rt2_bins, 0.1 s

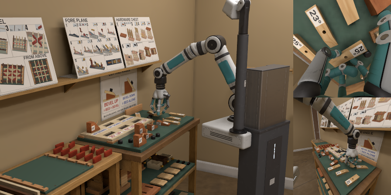R 556 156 881, -2 0 -100, 93 38 -2, 36, tips 0 -16 146, 110 -35 131, 18 25 146, -18 26 147, 20 7 93. Base. Camera -1106 1687 1473, 74 -63 -22, -65 -76 0

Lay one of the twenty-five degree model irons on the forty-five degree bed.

0 128 130 129 128 128 128 220 128 128 128 128 128 128 128 128 128 128 128 128 128 128 128 128 128 128
